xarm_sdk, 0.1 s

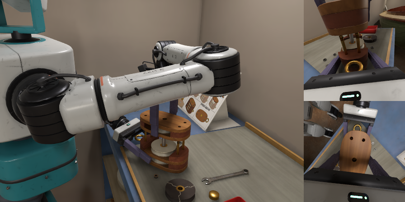R 446 -85 149, 0 0 -100, 96 26 0, 99. L 438 -59 34, 25 -92 -31, -96 -26 0, 98. Base. Camera -59 -652 552, 58 72 -38, 79 -62 1
right.set_servo_cartesian([446.2, -84.7, 148.9, -179.9, 0.2, 105.2])
right.set_gripper_position(660)
left.set_servo_cartesian([437.9, -59.4, 33.6, -179.3, -72.0, -75.5])
left.set_gripper_position(650)
base.move(0.0, 0.0, 0.0)

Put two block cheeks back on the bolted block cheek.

right.set_servo_cartesian([445.3, -84.0, 143.2, -179.9, 0.2, 104.9])
right.set_gripper_position(594)
left.set_servo_cartesian([438.0, -59.4, 33.6, -180.0, -72.0, -74.6])
left.set_gripper_position(586)
